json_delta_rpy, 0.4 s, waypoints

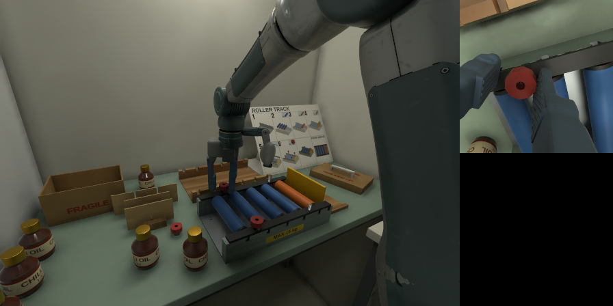R 524 -47 73, 0 0 -100, -56 -83 0, 38. Base. Camera 60 212 377, 82 -46 -34, -48 -88 3

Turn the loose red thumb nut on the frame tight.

{"arm": {"position": {"x": 3.1, "y": -0.4, "z": 0.6}, "rotation": {"roll": 0.0, "pitch": 0.1, "yaw": 9.8}, "grip": 0.20}, "base": {"forward": -0.2, "left": 0.0, "turn_left": 0.0}}
